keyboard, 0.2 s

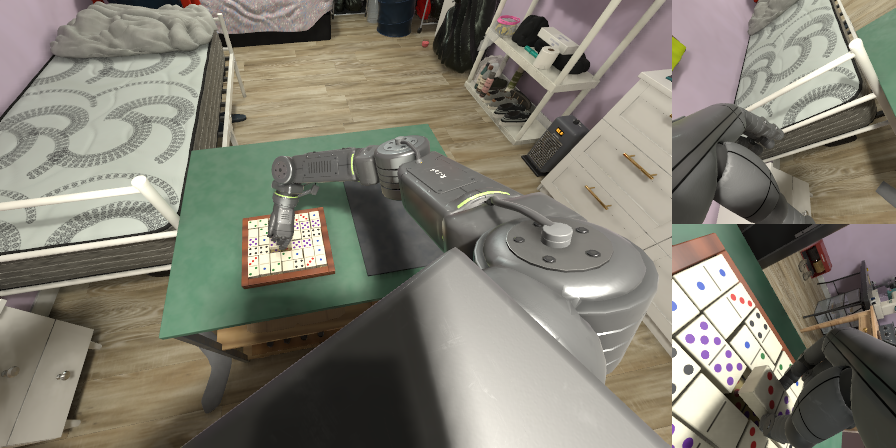R -151 635 357, -37 93 -4, 13 1 -99, 13, tips 12 22 104, 12 58 105, 6 37 53, -8 36 47, -18 35 43. L -515 283 35, 0 100 0, 57 0 -82, 81, tips 13 10 103, 18 -89 104, 3 -90 105, -11 -90 102, -24 -88 86. Base. Head -35 57. Camera 1417, 0 84 54, 100 0 0

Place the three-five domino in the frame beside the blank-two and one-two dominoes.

R> a1 f1 s1 x13
